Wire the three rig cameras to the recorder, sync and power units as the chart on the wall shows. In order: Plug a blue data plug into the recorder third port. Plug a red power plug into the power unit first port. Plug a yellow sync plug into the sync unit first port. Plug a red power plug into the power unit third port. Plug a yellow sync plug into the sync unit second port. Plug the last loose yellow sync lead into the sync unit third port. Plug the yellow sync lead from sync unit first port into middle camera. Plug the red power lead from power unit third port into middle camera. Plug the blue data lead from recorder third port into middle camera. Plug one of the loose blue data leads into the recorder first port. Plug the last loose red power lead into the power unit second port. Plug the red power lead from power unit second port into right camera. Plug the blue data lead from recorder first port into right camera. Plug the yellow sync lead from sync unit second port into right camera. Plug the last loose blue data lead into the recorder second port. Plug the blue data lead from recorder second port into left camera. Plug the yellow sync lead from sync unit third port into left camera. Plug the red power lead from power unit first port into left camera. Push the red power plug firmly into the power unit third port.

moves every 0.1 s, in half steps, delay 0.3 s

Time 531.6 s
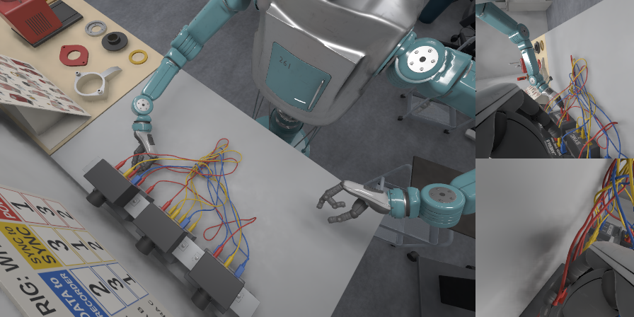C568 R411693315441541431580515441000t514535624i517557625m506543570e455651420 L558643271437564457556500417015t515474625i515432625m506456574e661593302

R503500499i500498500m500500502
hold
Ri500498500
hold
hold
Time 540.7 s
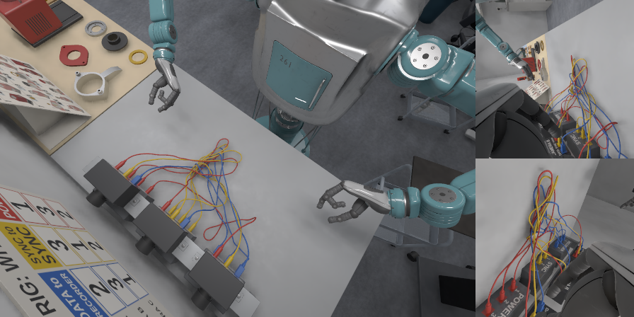C568 R434657359441542431580514441012t515528624i515566626m506543574e445593466 L558643271437564457556500417015t515474625i515432625m506456574e661593302

done
